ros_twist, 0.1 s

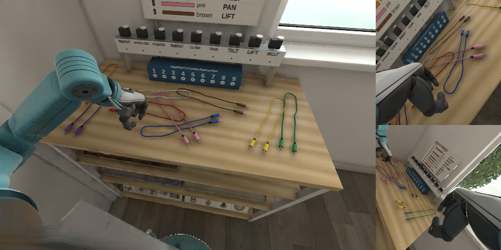R 437 -303 254, 23 22 -95, 76 57 31, 8, tips 18 30 106, 18 63 107, 6 44 74. L 401 288 67, -18 1 -98, -98 -1 18, 10, tips 17 -29 106, 18 -64 108, 6 -44 74. Base. Camera 181 28 451, 56 23 -79, 38 -92 0

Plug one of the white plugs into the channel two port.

right_twist: {linear: {x: 0.000, y: 0.000, z: 0.000}, angular: {x: 0.00, y: 0.00, z: 0.00}}
right_gripper: {position: 0.010}
right_thumb: {thumb_x: 0.000, thumb_y: 0.000, thumb_z: 0.000}
right_index: {index_x: 0.000, index_y: 0.000, index_z: 0.000}
right_middle: {middle_x: 0.000, middle_y: 0.000, middle_z: 0.000}
left_twist: {linear: {x: 0.167, y: 0.302, z: 0.034}, angular: {x: 0.40, y: -0.20, z: 0.43}}
left_gripper: {position: 0.009}
left_thumb: {thumb_x: 0.000, thumb_y: 0.000, thumb_z: 0.000}
left_index: {index_x: 0.000, index_y: 0.000, index_z: 0.000}
left_middle: {middle_x: 0.000, middle_y: 0.000, middle_z: 0.000}
cmd_vel: {linear: {x: 0.000, y: 0.000}, angular: {z: 0.00}}
